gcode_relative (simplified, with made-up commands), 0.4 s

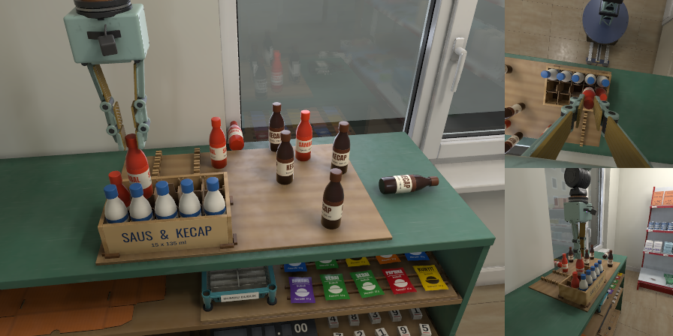R 672 -83 250, 0 0 -100, 0 100 0, 24. Base. Camera -77 -256 647, 83 -7 -55, -10 -99 -2

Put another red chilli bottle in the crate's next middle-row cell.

G91 G1 X0.3 Y-0.6 Z-48.7 A0.0 B0.0 C0.0 S0.0
